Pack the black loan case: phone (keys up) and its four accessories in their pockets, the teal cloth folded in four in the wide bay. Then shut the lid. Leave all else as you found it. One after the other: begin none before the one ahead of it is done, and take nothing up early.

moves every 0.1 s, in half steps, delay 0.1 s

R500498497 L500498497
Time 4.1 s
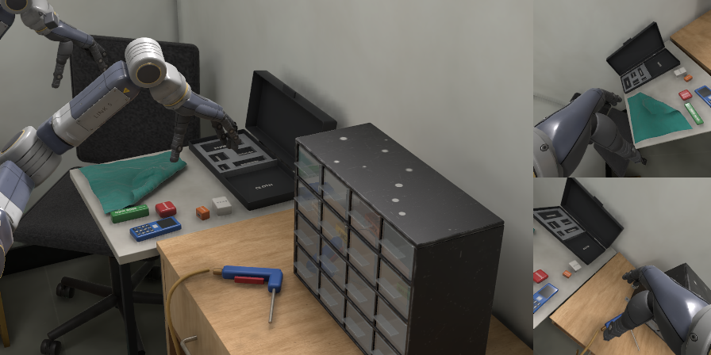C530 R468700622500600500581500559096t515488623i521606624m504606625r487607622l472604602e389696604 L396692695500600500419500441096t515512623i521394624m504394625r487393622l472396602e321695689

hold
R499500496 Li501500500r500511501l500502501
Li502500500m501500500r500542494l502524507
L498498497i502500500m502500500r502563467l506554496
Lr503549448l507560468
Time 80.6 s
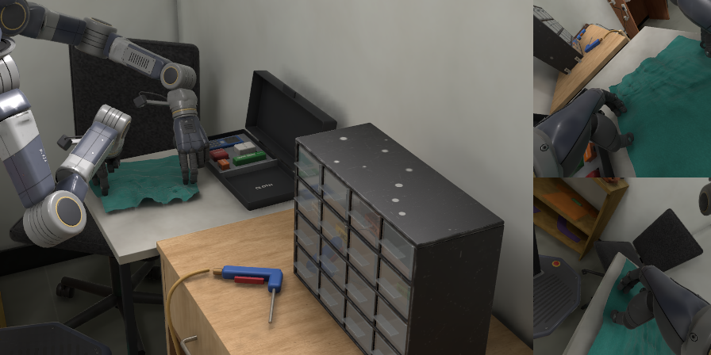C530 R401762697500600500460500592040t515519624i524574625m506574625r490540566l478539560e399727601 L450762711500600500470500595040t515481624i523427625m506426625r490460566l479461559e387701786

R500504497i500495500m500495500 Li500504500m500504500
Rt500505500i500495500m500495500 Lt500495500i500504500m500504500
Rt500505500i500495500m500495500 Lt500495500i500504500m500504500
Rt500505500i500495500m500495500 Lt500495500i500504500m500504500
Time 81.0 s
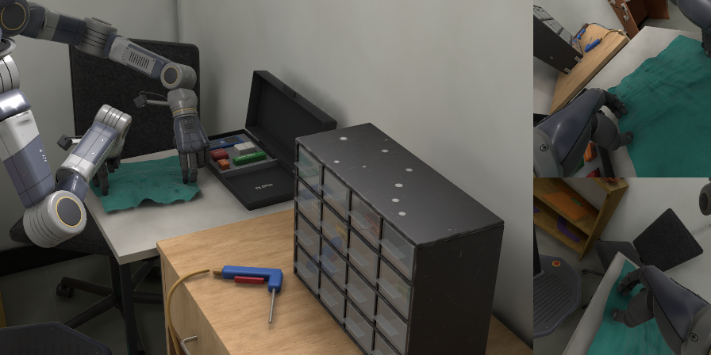C530 R401762697500600500460500592030t515523625i524568625m506567625r490540566l478539560e399727601 L450762711500600500470500595031t515478624i523432625m506432625r490460566l479461559e387701786

Rt500506500i500495500m500495500 Lt500494500i500504501m500504501
Rt500506500i500495500m500495500 Li500504500m500504500
Rt501506500i500495500m500495500 Lt500494500i500505500m500505500
Rt501506500i500495500m500495500 Lt500494500i500506500m500505500
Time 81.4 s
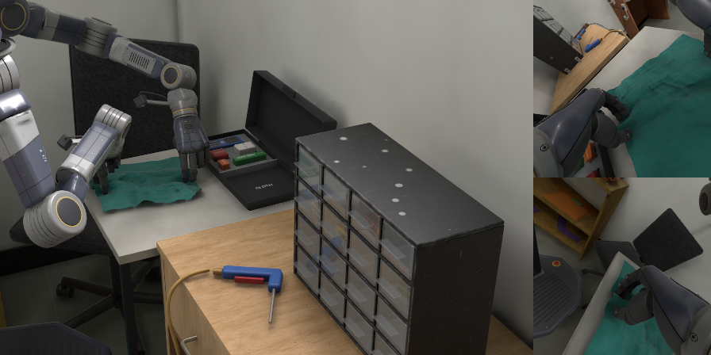C530 R401762696501600500460500592019t514528625i524561626m506561625r490540566l478539560e399727601 L450762711500600500470500595022t515474625i523437625m506437625r490460566l479461559e387701786

Rt501507500i500495500m500495500 Lt500494500i500505500m500505500
Rt500507500i500494500m500495500 Lt500493499i500506500m500505500
Rt500508500i500494500m500494500 Lt500492499i500506500m500505500
Rt500508499i500494500m500494500 Li500506500m500505500
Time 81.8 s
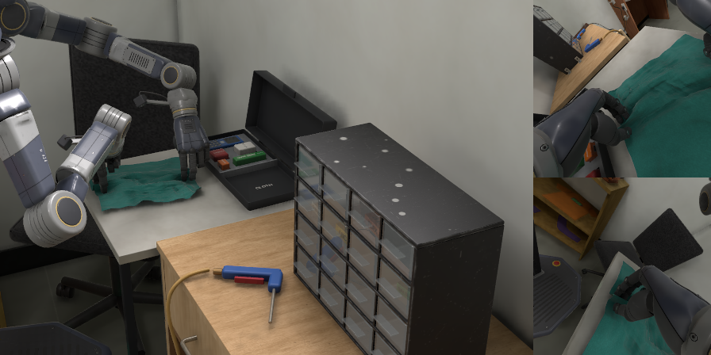C530 R401762696501600500460500592005t514534625i524554626m506554626r490540566l478539560e399727601 L450762711500600500470500595008t515468625i523445626m506445625r490460566l479461559e387701786

Rt501509499i500494499m500494500 Lt500494500i500506500m500505500
Rt501509499i500494498m500495499 Lt500495500i500506499m500505500
Rt501507499i499498499m500498499 Lt500495500i500505499m500505500
R498506501t501510497i498496499m500496498r500500499l500500499 Lt500494500m500505500
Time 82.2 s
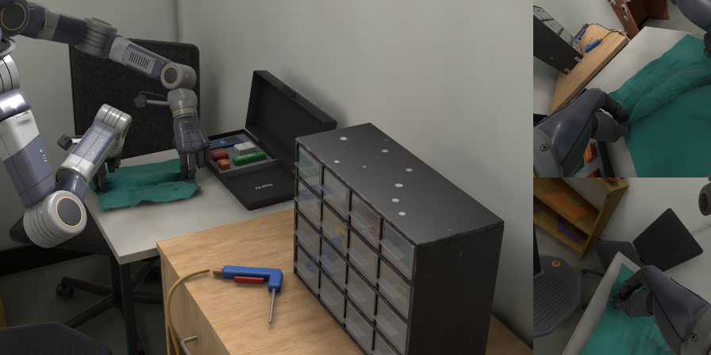C530 R401761696501600500460500592000t514538626i525550625m507550626r490540566l478539560e399727601 L450762710500600500470500595000t515463625i524451625m506450626r490460566l479461559e387701786

Rt502514495i498494498m499494497r500500497l501500497 Lt500495499m500502499
Lt501490496i498505498m500504497r500500498l500500499
Rr500500497l501501497 Lt501487496i498506498m500506497r500500497l501500497
Rr500500497 Lt501487496
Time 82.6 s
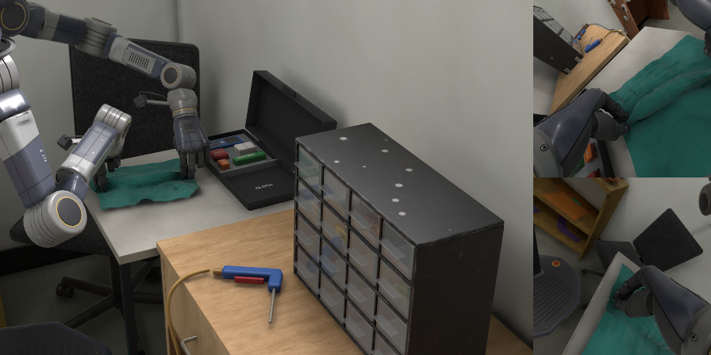C530 R401762697501600500460500592000t514538625i524549625m506550626r490540563l479539557e399727601 L450762710500600500470500595000t515463625i524452625m507450626r490460565l479461559e387701786

Rr500500497l500500498 L498504501r500500497l501499497
Rr500500497l500500498 Lr500500497
R497496500r500500497l500500498 L498496501r500500497l500500498
R497482500l500501498 L498482501r500500497l500500498
